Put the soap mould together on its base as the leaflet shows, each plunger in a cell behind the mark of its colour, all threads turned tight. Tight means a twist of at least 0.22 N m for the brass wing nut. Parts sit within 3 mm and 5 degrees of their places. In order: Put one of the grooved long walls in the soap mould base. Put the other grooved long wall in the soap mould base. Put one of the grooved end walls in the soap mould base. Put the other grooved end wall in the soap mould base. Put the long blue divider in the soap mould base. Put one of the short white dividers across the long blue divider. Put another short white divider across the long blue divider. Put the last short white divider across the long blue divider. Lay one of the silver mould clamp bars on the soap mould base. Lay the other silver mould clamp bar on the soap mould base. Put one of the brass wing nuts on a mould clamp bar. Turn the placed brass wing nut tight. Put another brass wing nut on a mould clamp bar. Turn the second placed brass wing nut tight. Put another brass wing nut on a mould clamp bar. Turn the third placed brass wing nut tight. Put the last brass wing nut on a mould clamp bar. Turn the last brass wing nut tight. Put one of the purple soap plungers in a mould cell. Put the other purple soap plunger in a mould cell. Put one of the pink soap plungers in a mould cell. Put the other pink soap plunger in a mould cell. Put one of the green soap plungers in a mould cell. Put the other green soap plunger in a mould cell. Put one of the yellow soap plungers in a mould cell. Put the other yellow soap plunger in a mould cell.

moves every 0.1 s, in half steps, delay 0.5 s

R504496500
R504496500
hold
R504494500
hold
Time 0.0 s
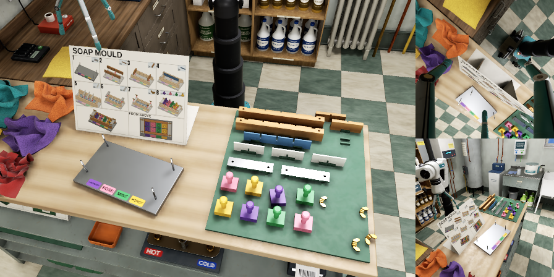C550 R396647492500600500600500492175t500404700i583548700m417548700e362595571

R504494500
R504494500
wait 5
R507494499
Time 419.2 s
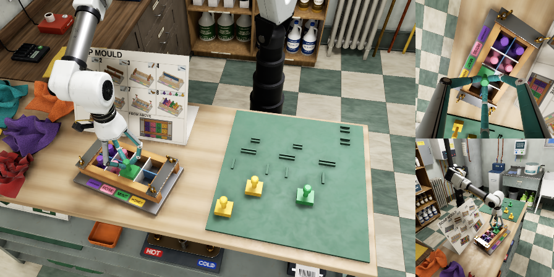C550 R424699400501600501546498589016t500486698i512507698m488507698e433595484

R504482502
R501482503
R501484503
hold
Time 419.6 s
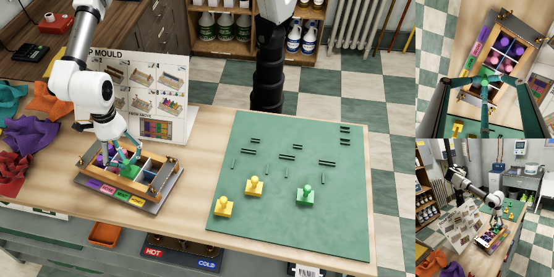C550 R424699400501600502546498589016t500485698i512507698m488507698e433595484

R502496501
R504500502
R504502502
hold
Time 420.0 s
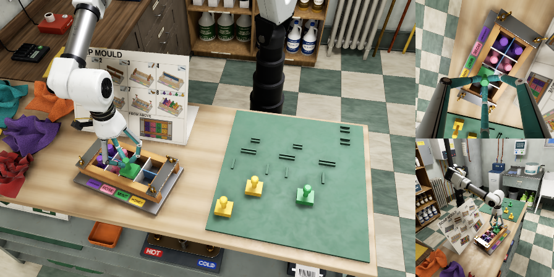C550 R424697400501600502546498589016t500485698i513507698m488507698e433594484

hold
R502498501
hold
hold
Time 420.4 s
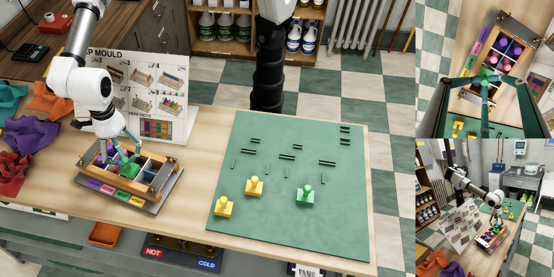C550 R424697400501600501546498589016t500485698i513507698m488507698e433594484

Ri473486488m526484488
R501494503
hold
R500494504
R500498504
hold
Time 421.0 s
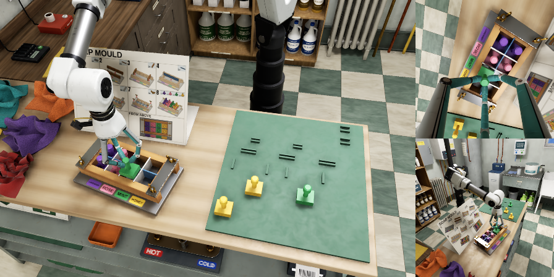C550 R424697400501600501546498589016t500485698i513507698m488507698e433594484

R503500503
hold
R504498502
hold
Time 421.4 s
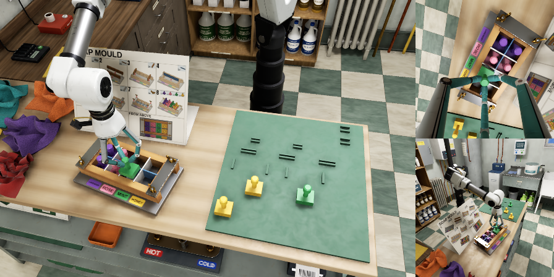C550 R424697400501600501546498589016t500485698i512507698m488507698e433594484

hold
R502498501
R502502501500498500500
R502506501
R502510501
R504512502i474484488m527484487
R503512503
R503512503
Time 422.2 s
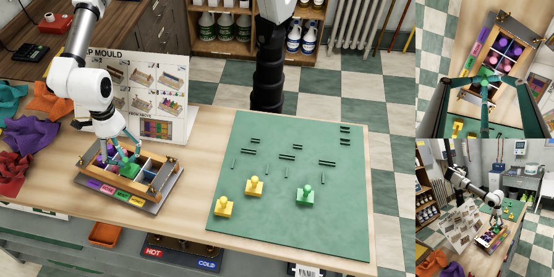C550 R424698400501600501546498589016t500485698i512507698m488507698e433594485

R503512503
R502512501
R502512501
R502512501
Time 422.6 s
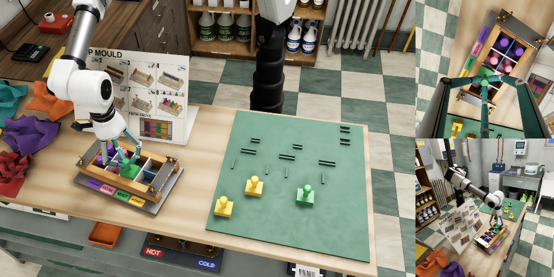C550 R424699400501600501545498589016t500485698i512507698m488507698e433595484

R504512502
R504512502
R504512502
R504512502
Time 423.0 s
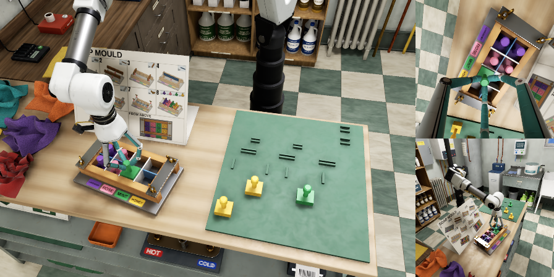C550 R424702400501600502545498589016t500485698i512507698m488507698e433595484

R502512501
R502512501
R502512501
R503512503
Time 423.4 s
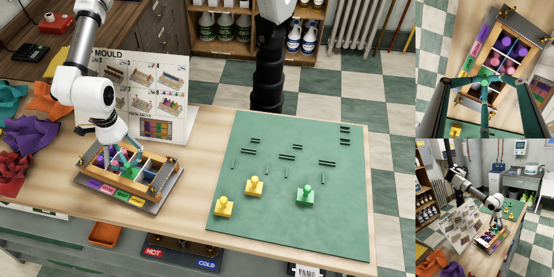C550 R424704400501600502545498589016t500485698i512507698m488507698e433596483

R503512503
R504510502
R504510502
R502508501
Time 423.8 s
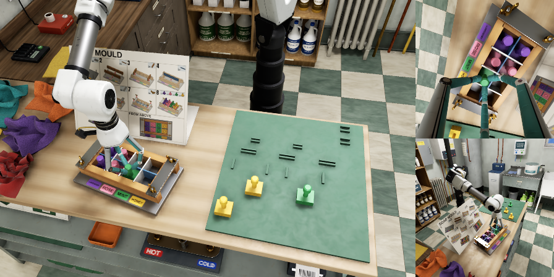C550 R424706400501600502545498589016t500485698i512507698m488507698e433597482

R502496501
hold
hold
hold
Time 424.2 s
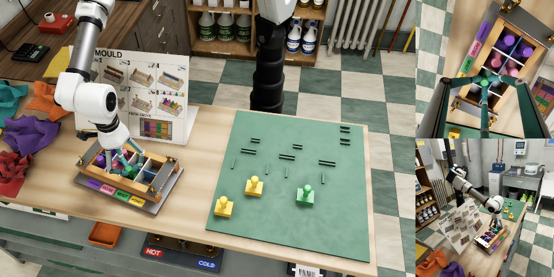C550 R424709400501600502545498589016t500485698i512507698m488507698e433598482

hold
hold
Rt500511497i483491493m517490493
Rt500502499i497498499m503498499
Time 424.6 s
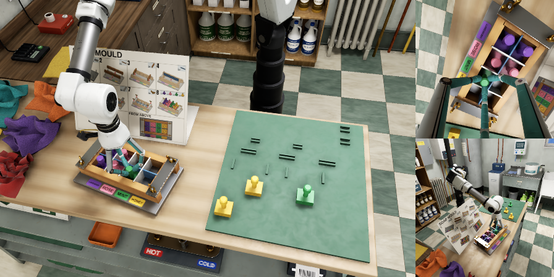C550 R424709400501600501545498589016t500485698i512507698m488507698e433598481

Rt500499500i501500500m499500500
Rt500499500i501501500m499501500
Rt500498500i501501500m499501500
Rt500498500i502501500m498501500
Rt500497500i503501500m498501500
Rm498501500
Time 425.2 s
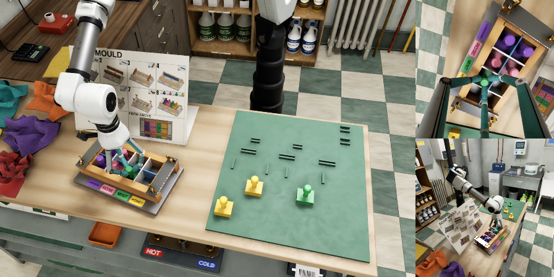C550 R424709400501600502545498589018t500484699i513507699m487507699e433598481

Rt500498500i502501500m498502500
Rt500498500i502502500m498501500
Rm498501501
Rt500499501i501501501
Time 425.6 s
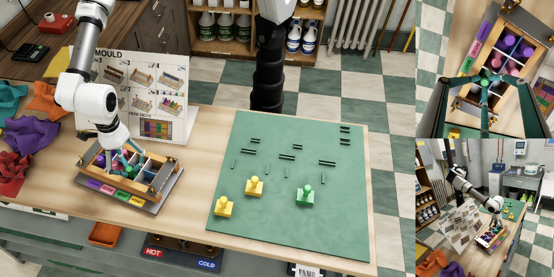C550 R424709400501600502545498589023t500481699i516509699m484509699e433598481

hold
R504494502
R504488502
R504474502
R511462500
R527452499
R553450495
R586456487
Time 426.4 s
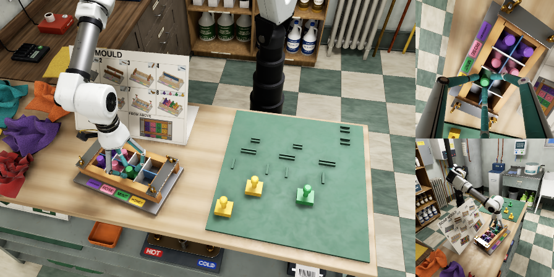C550 R424709400501600502545498589032t500478700i519511700m481511700e433598481

R617468481
R643482477498500499500e516496463
R659492475e519502452
R669496473e521512442
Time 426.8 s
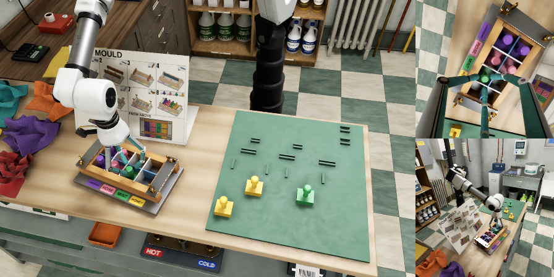C550 R425704400501600501545498589031t500478700i519511700m481511700e433596482

R671496474500500500500e525516432
R672498475e529526423
R672498475e531536420
R673498473e535546415
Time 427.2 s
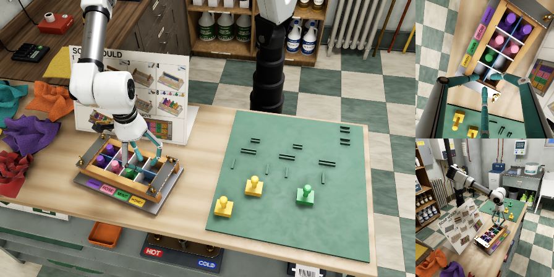C550 R441699397501600501545499589031t500478700i519511700m481511700e436591480

R672496475e539560410
R672498475e542576409
R671496474497500501500
R671498474
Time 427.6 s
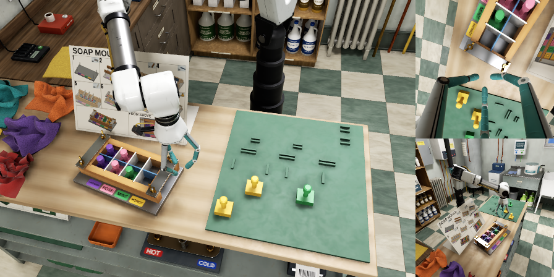C550 R467698392501600501545499589031t500478700i519511700m481511700e439592472

R671496474
R671496474
R668496475
R663500477
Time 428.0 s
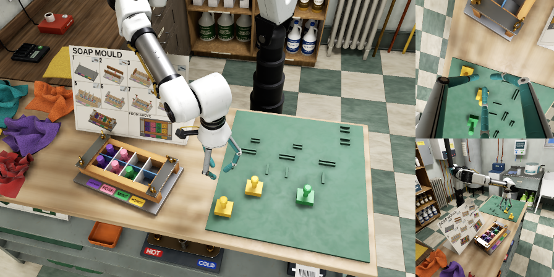C550 R494698388501600501545499589031t500478700i519511700m481511700e445600458

R651502478
R630506482
R599508488
R563510495
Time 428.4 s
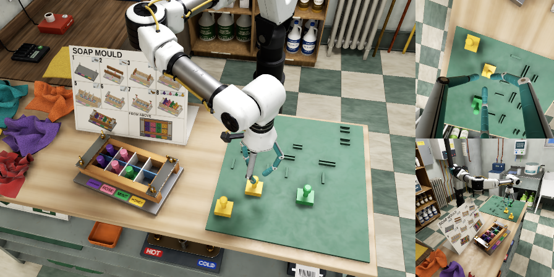C550 R521698383500600500545500589031t500478700i519511700m481511700e455618443

R536510498
hold
hold
hold
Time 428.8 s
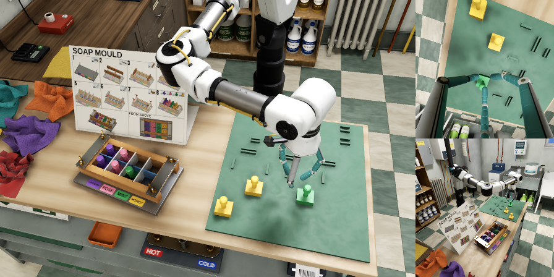C550 R546699378500600501545499589031t500478700i519511700m481511700e473636430

hold
hold
hold
R498496504
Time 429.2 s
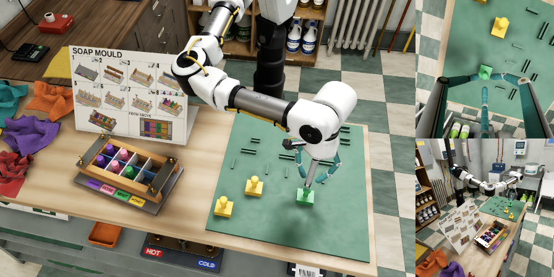C550 R554701377500600500545500589031t500478700i519511700m481511700e481640427

R496496505
hold
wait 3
R500504504
R500510504
